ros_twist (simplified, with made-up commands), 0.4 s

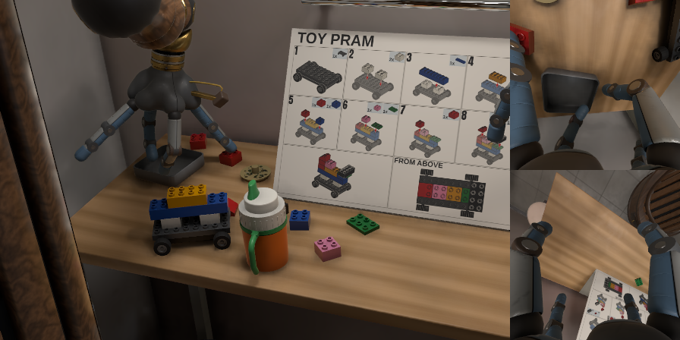R 603 -336 221, 0 0 -100, 0 100 0, 195, tips 0 -110 179, 109 0 179, 0 109 179, -109 0 179. L 535 393 53, -23 12 -97, -44 -90 -1, 44, tips 0 32 178, 147 0 156, 0 -32 179, -146 0 158. Base. Camera -314 -594 716, 66 58 -48, 62 -78 -10

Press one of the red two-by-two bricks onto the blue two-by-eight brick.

right_twist: {linear: {x: 0.000, y: 0.000, z: 0.000}, angular: {x: 0.00, y: 0.00, z: 0.00}}
right_gripper: {position: 0.195}
right_thumb: {thumb_x: 0.000, thumb_y: 0.000, thumb_z: 0.000}
right_index: {index_x: 0.000, index_y: 0.000, index_z: 0.000}
right_middle: {middle_x: 0.000, middle_y: 0.000, middle_z: 0.000}
right_ring: {ring_x: 0.000, ring_y: 0.000, ring_z: 0.000}
left_twist: {linear: {x: -0.118, y: -0.047, z: 0.000}, angular: {x: 0.00, y: 0.00, z: 0.00}}
left_gripper: {position: 0.045}
left_thumb: {thumb_x: 0.000, thumb_y: 0.000, thumb_z: 0.000}
left_index: {index_x: -0.012, index_y: 0.001, index_z: 0.011}
left_middle: {middle_x: 0.000, middle_y: 0.000, middle_z: 0.000}
left_ring: {ring_x: 0.000, ring_y: 0.000, ring_z: 0.000}
cmd_vel: {linear: {x: 0.000, y: 0.000}, angular: {z: 0.000}}
